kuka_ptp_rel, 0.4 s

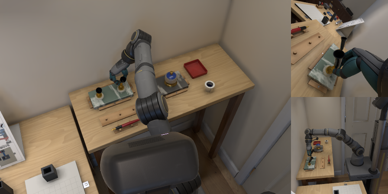R joints -13 38 -38 64 58 94 -104, 539 33 72, 0 -1 -100, 11 99 -1, 8, tips 12 27 104, 21 48 105, 5 47 105. Torso joints 348. Base. Camera -182 220 941, 55 -23 -80, -41 -91 -2

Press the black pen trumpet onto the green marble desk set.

PTP_REL {A1 -1.61, A2 -1.61, A3 -0.49, A4 3.82, A5 -0.42, A6 -3.76, A7 0.58}
GRIP(0.0)
